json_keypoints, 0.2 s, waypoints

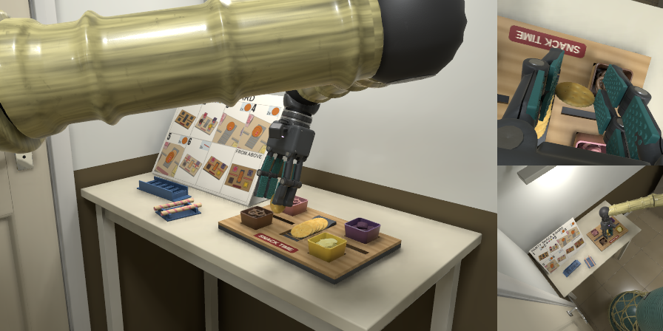R 697 -229 101, -34 8 -94, 17 99 2, 45. Base. Camera -22 -773 417, 73 63 -27, 65 -76 0
{"arm": {"points": [737.5, -238.8, 213.8, 691.6, -261.3, 100.5, 702.7, -197.3, 101.9]}, "base": [0.0, 0.0, 0.000]}

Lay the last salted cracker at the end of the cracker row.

{"arm": {"points": [734.4, -278.6, 202.8, 688.0, -301.7, 90.3, 696.2, -241.2, 91.1]}}
